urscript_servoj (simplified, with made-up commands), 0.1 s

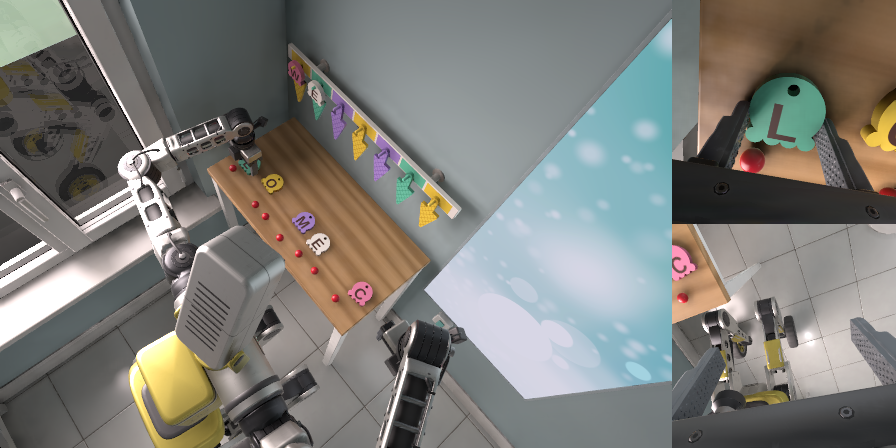R joints -11 141 46 94 145 -105 39, 330 -233 286, 0 0 -100, 0 -100 0, 110. L joints 80 91 -71 99 92 -99 15, 349 499 12, 0 0 -100, 12 -99 0, 57. Torso joints 158. Base. Camera 98 -226 1178, 29 32 -90, 84 -54 8
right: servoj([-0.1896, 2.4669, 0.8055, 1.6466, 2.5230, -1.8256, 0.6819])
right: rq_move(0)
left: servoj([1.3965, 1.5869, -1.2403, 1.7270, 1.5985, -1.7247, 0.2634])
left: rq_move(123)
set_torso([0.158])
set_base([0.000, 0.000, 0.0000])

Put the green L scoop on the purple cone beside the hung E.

left: servoj([1.4039, 1.5874, -1.2294, 1.7309, 1.5979, -1.7350, 0.2666])
left: rq_move(146)
set_base([0.000, 0.000, -0.0001])
